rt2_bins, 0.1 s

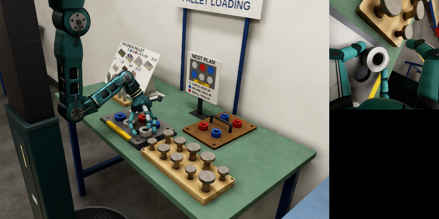R 283 -153 886, -31 -62 -72, -93 2 38, 90, tips 0 -51 152, 51 30 153, -43 25 153. Base. Camera -387 -977 1511, 62 65 -45, 73 -68 1

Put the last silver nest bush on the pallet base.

0 128 128 128 128 128 128 106 128 128 128 127 127 128 128 128 128 128 128 128
